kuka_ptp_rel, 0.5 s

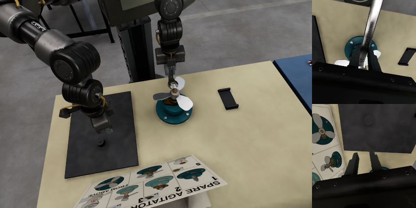R joints 113 35 -126 84 -70 21 47, 588 -353 177, 0 0 -100, -100 0 0, 28. L joints 109 -6 -110 99 -67 15 -6, 447 -29 151, 1 2 -100, 35 93 2, 20. Torso joints 754. Camera 908 -285 732, -50 19 -85, 43 90 -5

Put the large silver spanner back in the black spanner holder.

L: PTP_REL {A1 1.60, A2 7.40, A3 -2.07, A4 -1.66, A5 -0.47, A6 2.36, A7 -8.36}
L: GRIP(9.7)
